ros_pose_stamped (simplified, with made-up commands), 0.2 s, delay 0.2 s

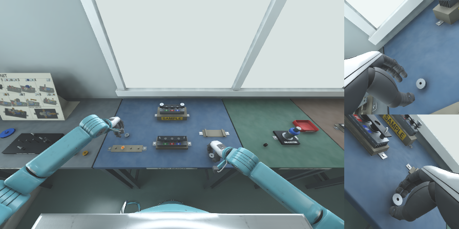R 363 -210 17, 0 0 -100, 99 16 0, 31, tips 15 23 124, 23 70 125, 6 69 125. L 479 292 63, 0 0 -100, -99 -15 0, 37, tips 15 -21 124, 24 -72 125, 6 -72 125. Base. Head 0 48. Camera 118 0 607, 67 0 -74, 0 -100 0
right_pose: {position: {x: 0.3625, y: -0.2099, z: 0.0168}, orientation: {x: 0.649, y: 0.761, z: -0.001, w: 0.000}}
right_gripper: {position: 0.0313}
right_thumb: {thumb_x: 0.0151, thumb_y: 0.0232, thumb_z: 0.1243}
right_index: {index_x: 0.0233, index_y: 0.0697, index_z: 0.1254}
right_middle: {middle_x: 0.0065, middle_y: 0.0693, middle_z: 0.1254}
left_pose: {position: {x: 0.4785, y: 0.2920, z: 0.0626}, orientation: {x: 0.758, y: -0.652, z: 0.001, w: 0.002}}
left_gripper: {position: 0.0366}
left_thumb: {thumb_x: 0.0152, thumb_y: -0.0209, thumb_z: 0.1244}
left_index: {index_x: 0.0241, index_y: -0.0725, index_z: 0.1253}
left_middle: {middle_x: 0.0064, middle_y: -0.0724, middle_z: 0.1252}
base: {forward: 0.0000, left: 0.0000, turn_left: 0.000}
head: {pan: 0.001, tilt: 0.837}

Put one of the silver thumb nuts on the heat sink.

right_gripper: {position: 0.0188}
right_thumb: {thumb_x: 0.0152, thumb_y: 0.0291, thumb_z: 0.1244}
right_index: {index_x: 0.0233, index_y: 0.0618, index_z: 0.1254}
right_middle: {middle_x: 0.0065, middle_y: 0.0614, middle_z: 0.1255}
left_gripper: {position: 0.0361}
left_thumb: {thumb_x: 0.0151, thumb_y: -0.0216, thumb_z: 0.1239}
left_index: {index_x: 0.0244, index_y: -0.0721, index_z: 0.1255}
left_middle: {middle_x: 0.0064, middle_y: -0.0728, middle_z: 0.1254}
